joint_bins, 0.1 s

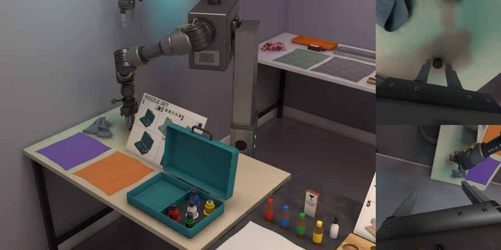R joints 147 -2 -144 95 -30 52 -172, 520 -85 551, 0 0 -100, 0 100 0, 110. L joints 71 1 -124 67 -52 -5 -29, 492 71 30, 0 0 -100, -16 -99 0, 36. Torso joints 917. Base. Camera -399 2181 1230, 23 -85 -47, -97 -25 -2

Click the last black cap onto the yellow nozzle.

128 128 128 128 128 128 128 255 126 127 127 125 129 128 127 84 128 128 128 128
